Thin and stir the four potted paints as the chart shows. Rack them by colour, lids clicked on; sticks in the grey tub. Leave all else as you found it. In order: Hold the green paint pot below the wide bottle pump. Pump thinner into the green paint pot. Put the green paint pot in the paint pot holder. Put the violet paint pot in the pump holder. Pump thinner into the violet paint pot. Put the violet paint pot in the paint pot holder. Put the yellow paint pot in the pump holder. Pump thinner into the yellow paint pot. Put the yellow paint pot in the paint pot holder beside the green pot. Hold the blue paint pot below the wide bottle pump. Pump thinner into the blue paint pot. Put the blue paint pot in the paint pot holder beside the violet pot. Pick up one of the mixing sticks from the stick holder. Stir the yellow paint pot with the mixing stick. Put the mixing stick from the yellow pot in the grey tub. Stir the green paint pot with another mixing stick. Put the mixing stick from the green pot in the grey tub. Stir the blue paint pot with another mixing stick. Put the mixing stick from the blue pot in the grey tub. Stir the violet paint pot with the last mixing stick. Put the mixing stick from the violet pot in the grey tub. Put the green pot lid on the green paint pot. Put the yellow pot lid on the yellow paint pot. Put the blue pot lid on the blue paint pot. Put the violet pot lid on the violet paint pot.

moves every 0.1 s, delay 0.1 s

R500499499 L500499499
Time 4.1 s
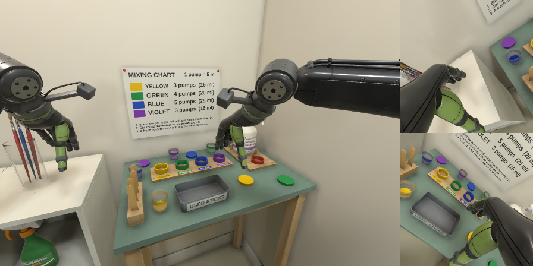C520 R522551350500600500457500590096t515488623i521606624m504606625r487607622l472604602e597509288 L415549345499600499544500410096t515512623i521394624m504394625r487393622l472396602e396539263 E474520

R499498499
R499497499
R499494498e500495500 L499500498e498499499
R500492498e501493500 Le497498499
R500490498e501491500 Le496497499
R500489499e500490500 Le496496499
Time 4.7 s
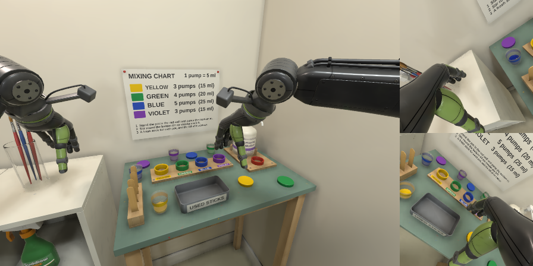C520 R522550350500600500457500590096t515488623i521606624m504606625r487607622l472604602e597509288 L415551345499600499544500410096t515512623i521394624m504394625r487393622l472396602e396541263 E474520

R500487499e500488500 Le496495499
R499485499e500486500 Le496495499
R499483498e500484500 Le495494498
R499482498e500483500 Le495493498
R500481499e500482500 Le495493498
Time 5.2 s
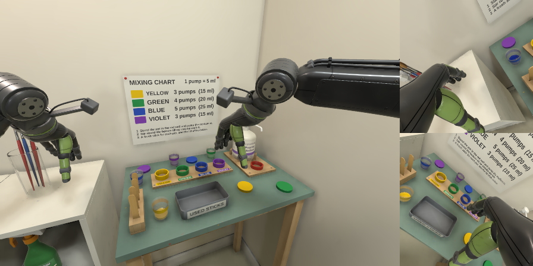C520 R522550350500600500457500590096t515488623i521606624m504606625r487607622l472604602e597509288 L415558345499600499544500410096t515512623i521394624m504394625r487393622l472396602e393545262 E474520

R500480499e500480500 Le495493498
R500478499e500479500 L499500499e495492498
R499477498e500479500 Le496491498
R499477498e499479500 Le496491498
R500477498e499479500 Le496491498
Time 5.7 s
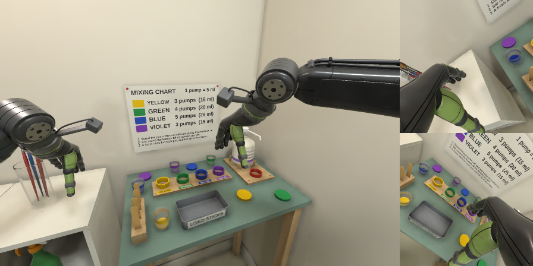C520 R522550350500600500457500590096t515488623i521606624m504606625r487607622l472604602e597509288 L415569345499600499544500410096t515512623i521394624m504394625r487393622l472396602e391551260 E474520

R500476499e499479500 Le497492498
R500475499e499479500 L500499499e497491498
R499477498e499479501 Le497491498
R499477498e500479501 Le497490498
R500478498e500479500 Le498491498
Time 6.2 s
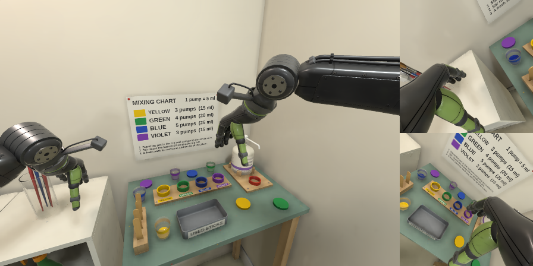C520 R522549350500600500457500590096t515488623i521606624m504606625r487607622l472604602e597509288 L415580345499600499544500410096t515512623i521394624m504394625r487393622l472396602e389557259 E474520

R500478499e500479500 Le498490498
R500479498e499479501 Le498490498
R499480498e500479501 Le498490498
R500481498e500479501 Le499490498
R500482499e500479501 Le499489498
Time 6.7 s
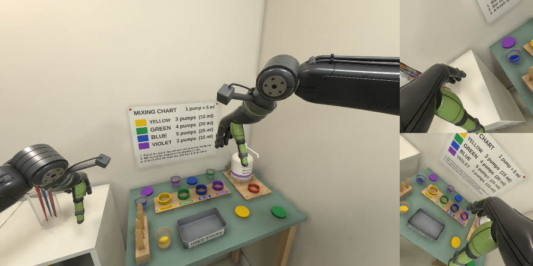C520 R522549350500600500457500590096t515488623i521606624m504606625r487607622l472604602e597509288 L415591345499600499543500410096t515512623i521394624m504394625r487393622l472396602e388563258 E474520

R500483499e500481501 L499498499e499490498
R499485498e499485501 Le500492499
R499487498e499488501 Le500494499
R500488498e499490501 Le500495500
R500490498e499492501
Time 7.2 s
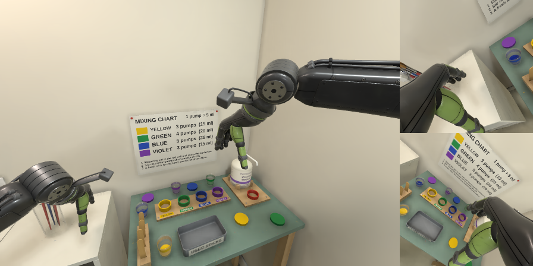C520 R522551350500600499457501590096t515488623i521606624m504606625r487607622l472604602e598509288 L415600344499600499543500410096t515512623i521394624m504394625r487393622l472396602e387568256 E474520

R500493499e499494501
R500495499
hold
hold
hold
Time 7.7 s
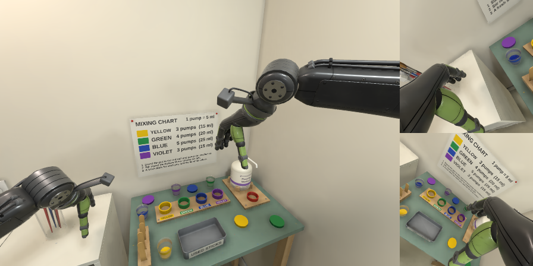C520 R522551350500600499457501590096t515488623i521606624m504606625r487607622l472604602e598509288 L415603344499600499543500410096t515512623i521394624m504394625r487393622l472396602e387569256 E474520

hold
R501498499
R507499501501502500500
R516501505501504501500
R526504508501506501500
R534508511502508501500
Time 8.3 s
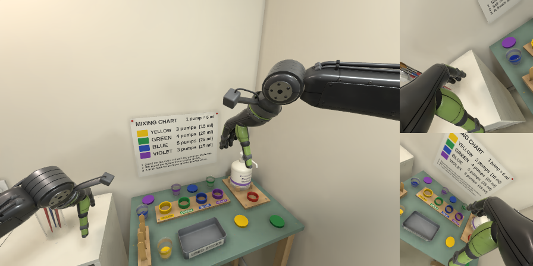C520 R527551352499600500460499592096t515488623i521606624m504606625r487607622l472604602e600511287 L415603344500600499543500410096t515512623i521394624m504394625r487393622l472396602e387569256 E474520

R539512512502509501500
R541517513501510501500e524532499
R541523513501510501500
R538530512500510502500
R532536511500509502500e518549505
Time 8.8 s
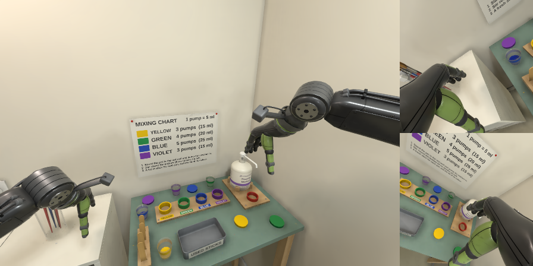C520 R547561359496600503476496597096t515488623i521606624m504606625r487607622l472604602e612527286 L415603344500600499543500410096t515512623i521394624m504394625r487393622l472396602e387569256 E474520

R523540510499508501500e513552509
R512542509499506500500e507554513
R500542508499504500500e500553517
R488540508500501500500e493551520 Le500500501
R477537506501499500500e486550523
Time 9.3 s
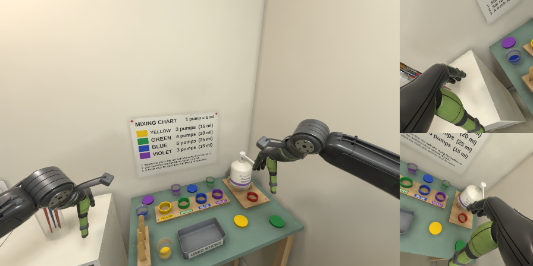C520 R553584365494600501487498599096t515488623i521606624m504606625r487607622l472604602e617555292 L414603344499600499543500410096t515512623i521394624m504394625r487393622l472396602e387569256 E474520

R467529505503498499500e480545526
R461524503503497499500e474540528
R457515502505496499500e472533527
R456509501506495499500e471527525
R457504499506495499500e471521523
